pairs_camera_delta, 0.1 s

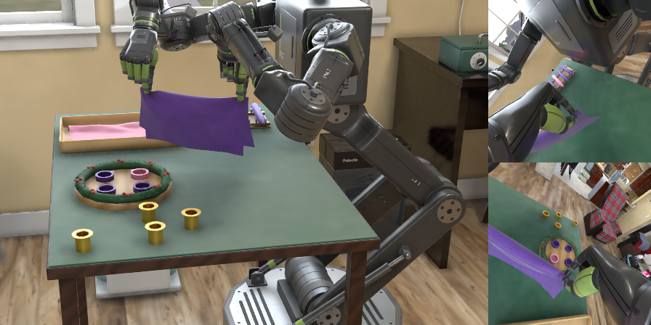R -229 -172 1834, -2 92 39, -17 38 -91, 0, tips 16 37 123, 17 52 123, 7 45 62, -10 42 56, -22 42 51. L -6 -154 1803, -1 93 38, -17 37 -91, 0, tips 16 -37 124, 17 -52 124, 7 -45 63, -10 -43 56, -22 -42 51. Base. Camera 720, 1 -93 -38

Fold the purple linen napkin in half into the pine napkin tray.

R: position x=-20 y=-3 z=+6 rotation rx=-0.4 ry=-2.9 rz=+0.4 thumb thumb_x=+1 thumb_y=+8 thumb_z=-3 index index_x=+1 index_y=-5 index_z=-2 middle middle_x=+0 middle_y=+0 middle_z=+0 ring ring_x=+0 ring_y=+0 ring_z=+0 little little_x=+0 little_y=+0 little_z=+0 | L: position x=-21 y=-7 z=+16 rotation rx=+0.1 ry=-3.5 rz=-1.4 thumb thumb_x=+0 thumb_y=-10 thumb_z=-3 index index_x=+1 index_y=+9 index_z=-3 middle middle_x=+0 middle_y=+0 middle_z=+0 ring ring_x=+0 ring_y=+0 ring_z=+0 little little_x=+0 little_y=+0 little_z=+0 | base forward=+0 left=+0 turn_left=+0.0
